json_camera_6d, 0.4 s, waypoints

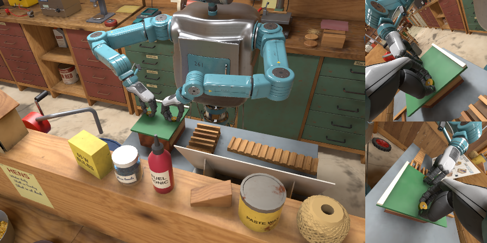R -140 -39 1177, 7 77 64, 76 38 -53, 15, tips 12 30 124, 25 59 126, 7 61 125. L -34 -12 1135, 6 77 64, 90 23 -36, 15, tips 19 -32 124, 24 -65 125, 6 -60 125. Base. Camera 835, -6 -76 -64
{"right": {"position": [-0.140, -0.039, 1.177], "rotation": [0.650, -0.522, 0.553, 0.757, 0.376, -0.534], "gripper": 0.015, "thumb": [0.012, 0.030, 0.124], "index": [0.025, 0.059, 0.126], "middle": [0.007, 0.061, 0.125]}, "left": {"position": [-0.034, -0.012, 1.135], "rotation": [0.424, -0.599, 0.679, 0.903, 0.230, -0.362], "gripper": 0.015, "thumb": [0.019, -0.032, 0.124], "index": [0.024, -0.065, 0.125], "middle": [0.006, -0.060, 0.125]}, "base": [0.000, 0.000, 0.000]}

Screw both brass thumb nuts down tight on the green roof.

{"right": {"position": [-0.140, -0.039, 1.176], "rotation": [0.643, -0.526, 0.557, 0.763, 0.371, -0.529], "gripper": 0.015, "thumb": [0.012, 0.028, 0.124], "index": [0.025, 0.060, 0.125], "middle": [0.007, 0.062, 0.125]}, "left": {"position": [-0.034, -0.013, 1.137], "rotation": [0.549, -0.563, 0.617, 0.834, 0.317, -0.452], "gripper": 0.001, "thumb": [0.012, -0.057, 0.114], "index": [0.022, -0.052, 0.121], "middle": [0.005, -0.049, 0.119]}, "base": [0.000, 0.000, 0.000]}
